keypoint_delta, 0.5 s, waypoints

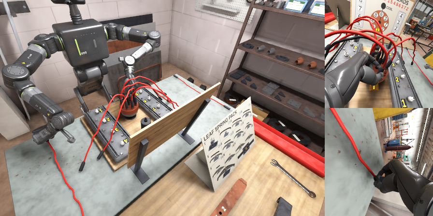R -593 720 490, -46 78 43, -68 0 -73, 3, tips 16 34 124, 16 58 125, 7 45 63, -10 42 56, -22 42 51. L -205 597 745, -46 61 -65, -83 -4 56, 1, tips 16 -36 123, 17 -61 124, 7 -45 63, -10 -43 56, -22 -42 51. Base. Camera 764, 3 68 73, 100 -5 0

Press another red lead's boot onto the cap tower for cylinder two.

R500502499495498498501498505t505535483i507468482m500500500r500500500l501500500 L498516501504502498497501503t503471486i505530485m500500500r500500500l501501501 B500500500
